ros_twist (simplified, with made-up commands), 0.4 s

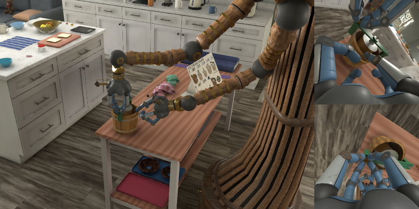R 779 18 828, 0 0 -100, -71 -70 0, 15, tips 0 -19 177, 17 0 177, 0 16 177, -18 -1 177. L 683 -43 786, 92 -25 -31, 30 -8 95, 15, tips 0 0 179, 34 0 132, 0 -34 132, -34 0 132. Base. Camera 615 1502 1714, -2 -87 -50, -100 1 2

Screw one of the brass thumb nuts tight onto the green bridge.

right_twist: {linear: {x: 0.000, y: 0.001, z: 0.002}, angular: {x: 0.00, y: 0.00, z: 0.16}}
right_gripper: {position: 0.017}
right_thumb: {thumb_x: 0.000, thumb_y: -0.021, thumb_z: 0.010}
right_index: {index_x: 0.023, index_y: 0.001, index_z: 0.010}
right_middle: {middle_x: 0.000, middle_y: 0.021, middle_z: 0.010}
right_ring: {ring_x: -0.026, ring_y: 0.000, ring_z: 0.011}
left_twist: {linear: {x: 0.000, y: 0.000, z: 0.000}, angular: {x: 0.00, y: 0.00, z: 0.00}}
left_gripper: {position: 0.012}
left_thumb: {thumb_x: 0.000, thumb_y: 0.000, thumb_z: 0.000}
left_index: {index_x: 0.000, index_y: 0.000, index_z: 0.000}
left_middle: {middle_x: 0.000, middle_y: 0.000, middle_z: 0.000}
left_ring: {ring_x: 0.000, ring_y: 0.000, ring_z: 0.000}
cmd_vel: {linear: {x: 0.000, y: 0.000}, angular: {z: 0.000}}
